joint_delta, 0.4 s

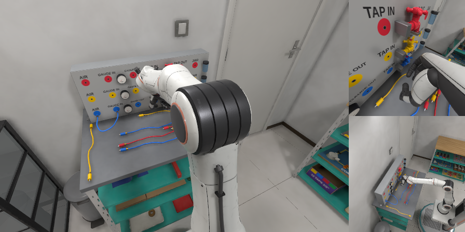R joints 2 14 99 -49 51 89, 723 -93 70, 36 19 -91, 27 -96 -10, 11, tips 25 44 155, 25 90 157, 8 62 105, -14 58 93, -30 56 85. Torso joints 357. Base. Head -23 38. Camera 20 122 586, 72 -31 -62, -40 -92 0

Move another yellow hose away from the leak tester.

R395557483338589758499t501500500i500500500m500500500r500500500l500500500 B500500500
